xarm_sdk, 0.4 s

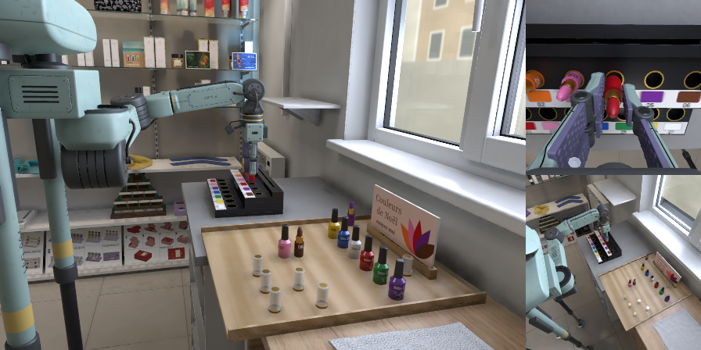R 610 377 109, 0 0 -100, 0 -100 0, 19. Base. Camera 390 -801 402, 21 95 -25, 98 -21 2
arm.set_servo_cartesian([610.0, 376.7, 109.2, -180.0, 0.0, 0.2])
arm.set_gripper_position(135)
base.move(0.0, 0.0, 0.0)

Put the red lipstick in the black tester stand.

arm.set_servo_cartesian([611.2, 375.3, 107.1, -180.1, 0.0, 0.3])
arm.set_gripper_position(100)
